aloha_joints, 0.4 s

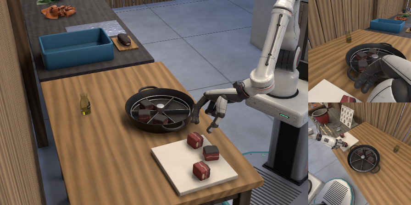R joints -18 9 129 -84 63 157, 587 -31 110, 56 -8 -82, -12 -99 1, 60, tips 21 26 177, 34 107 178, 9 108 178, -14 57 94, -30 56 84. Torso joints 495. Camera 1654 835 1042, -58 -63 -52, -72 69 -2
[-0.312, 0.155, 2.245, -1.465, 1.105, 2.734, 0.44, 0.021, 0.026, 0.177, 0.034, 0.107, 0.178, 0.009, 0.108, 0.178, -0.014, 0.057, 0.094, -0.030, 0.056, 0.084, 0.495]

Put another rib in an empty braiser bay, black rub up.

[-0.325, 0.169, 2.239, -1.454, 1.100, 2.740, 0.44, 0.021, 0.026, 0.177, 0.034, 0.107, 0.178, 0.009, 0.107, 0.178, -0.014, 0.057, 0.094, -0.030, 0.056, 0.084, 0.495]
